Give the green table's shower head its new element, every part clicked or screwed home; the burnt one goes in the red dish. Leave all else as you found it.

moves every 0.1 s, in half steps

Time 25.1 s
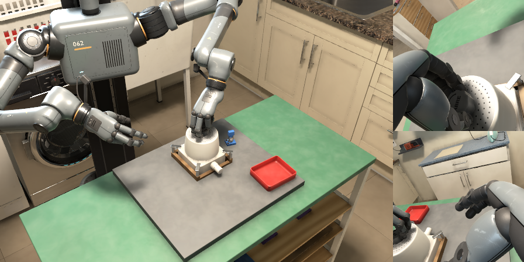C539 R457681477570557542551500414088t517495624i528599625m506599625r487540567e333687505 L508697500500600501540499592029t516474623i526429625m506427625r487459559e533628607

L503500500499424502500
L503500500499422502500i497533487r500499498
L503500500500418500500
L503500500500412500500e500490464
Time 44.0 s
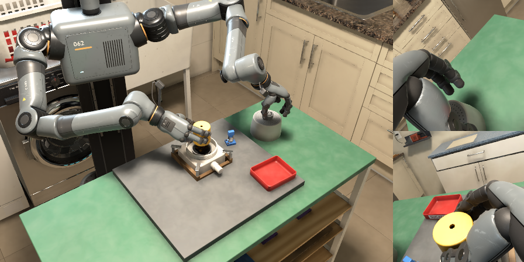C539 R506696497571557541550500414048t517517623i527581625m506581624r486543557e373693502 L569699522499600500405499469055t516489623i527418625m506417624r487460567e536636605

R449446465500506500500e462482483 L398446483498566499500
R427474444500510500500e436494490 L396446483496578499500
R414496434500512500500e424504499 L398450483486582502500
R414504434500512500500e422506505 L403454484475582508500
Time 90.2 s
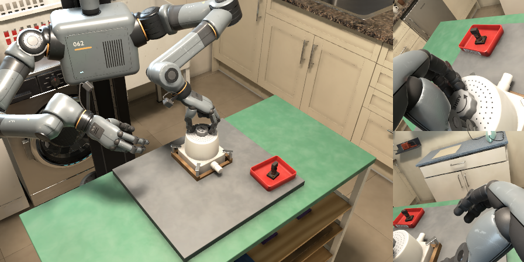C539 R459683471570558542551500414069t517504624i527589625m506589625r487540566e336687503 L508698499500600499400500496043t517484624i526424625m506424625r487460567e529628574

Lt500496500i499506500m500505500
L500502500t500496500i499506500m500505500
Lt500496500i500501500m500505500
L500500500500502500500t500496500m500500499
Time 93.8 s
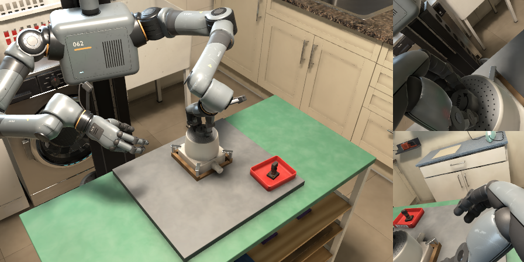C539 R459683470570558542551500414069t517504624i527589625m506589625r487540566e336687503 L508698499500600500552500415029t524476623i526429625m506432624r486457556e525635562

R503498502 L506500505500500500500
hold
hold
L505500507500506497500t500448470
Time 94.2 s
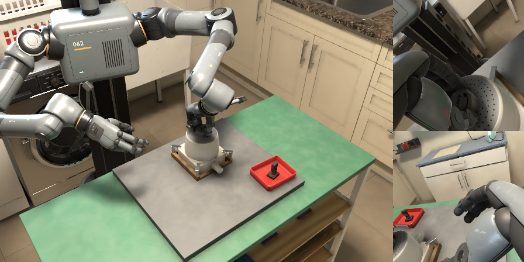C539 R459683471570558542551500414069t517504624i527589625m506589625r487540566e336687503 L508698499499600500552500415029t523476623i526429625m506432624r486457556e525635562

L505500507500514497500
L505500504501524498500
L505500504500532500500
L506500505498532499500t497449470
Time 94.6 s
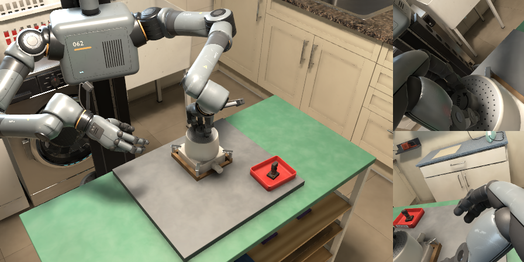C539 R459682471570558542551500414069t517504624i527589625m506589625r487540566e336687503 L508698499498600500538500408028t526475623i526429625m506432624r486457556e525636560

R502500501 L505500504500524497500
L505500504500516497500
Lt493449471
hold
hold
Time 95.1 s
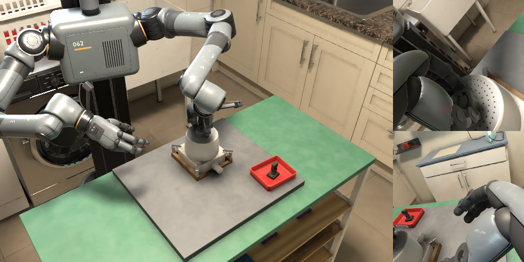C539 R459683471570558542551500414069t517504624i527589625m506589625r487540566e336687503 L508698499498600500532500405028t527475623i526429625m506432624r486457556e524636560

Lt495467488i499519495m500515494
L506496505t499497500i500502500m500502500
L506484505t500501500i500499500m500499500
L505470504500502497500t500501500i500498500m500498500
R499498502 L500446510500492497500t500501499i500497500m500498499e500472513
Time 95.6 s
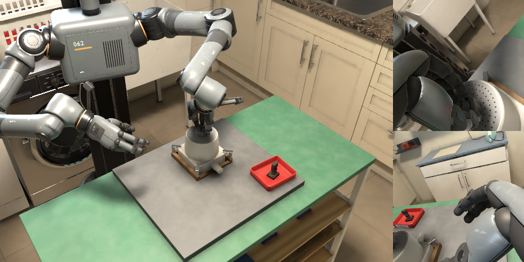C539 R460683471570558542551500414069t517504624i527589625m506589625r487540566e336687503 L509694500499600500532501405031t527477623i526428625m506431625r486457556e524635560

L491432521498478499500t500502499i500496500m500498499e506462528
L483428540498460499500t495508500i501493500m500492500r500502504
L478434554500448500500t493512501i501488500m500487501r500501505
L479442558502448501500t492515501i501484500m500484501r500500506
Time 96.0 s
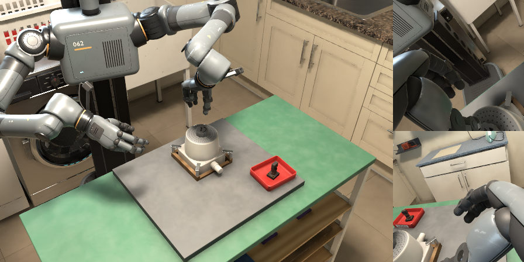C539 R459682471570558542551500414069t517504624i527589625m506589625r487540566e336687503 L505679509500600499558499419050t522486624i527418625m506421625r487459560e528628571

L480448553502456501500t494515500i501485500m500485500r500501506
L484462539502470501500t496510500i501492500r500501505
L490478523502482501500i500499500
L495490509m500499500r500500502
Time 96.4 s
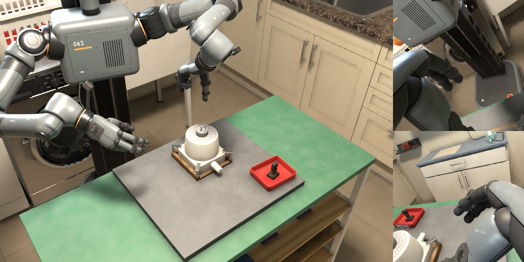C539 R459682471570558542551500414069t517504624i527589625m506589625r487540566e336687503 L502672516500600500573500432073t518498624i528408625m506409625r487459566e530625582

Lt499500500
L500500500
hold
hold
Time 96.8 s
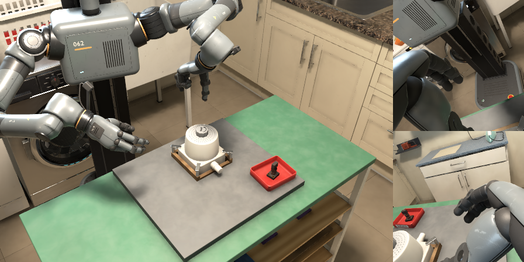C539 R459682471570558542551500414069t517504624i527589625m506589625r487540566e336687503 L502672516500600500573500432072t517498624i528409625m506409625r487459567e531625582

hold
hold
hold
hold
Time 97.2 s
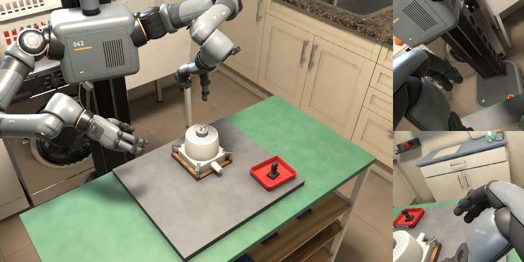C539 R459682471570558542551500414069t517504624i527589625m506589625r487540566e336687503 L502672516500600500573500432072t517498624i528409625m506409625r487459567e531625582

done
